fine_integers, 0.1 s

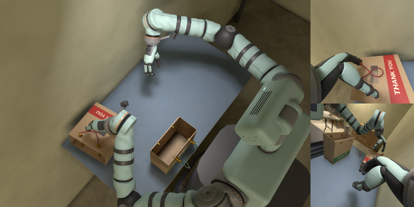R 539 -89 219, -34 -1 -94, -7 100 2, 32, tips 13 17 105, 17 62 105, 3 62 105. L 562 227 191, 15 -15 -98, -77 -64 -2, 81, tips 13 10 103, 18 -89 104, 3 -89 106. Base. Camera 172 406 1310, 23 -31 -92, -80 -60 0
53911,-8915,21860,963,-27888,-55,3184,1273,1718,10454,1750,6162,10514,340,6162,10496,56175,22656,19141,27569,-13047,3099,8060,1315,1017,10332,1793,-8913,10423,322,-8944,10564,0,0,0

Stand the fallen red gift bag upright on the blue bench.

53924,-8951,21847,965,-27887,-65,3180,1303,1724,10460,1811,6203,10506,338,6134,10499,56059,22867,19100,27353,-13165,3215,8060,1306,671,10379,1796,-8775,10475,319,-8804,10563,-4,4,1
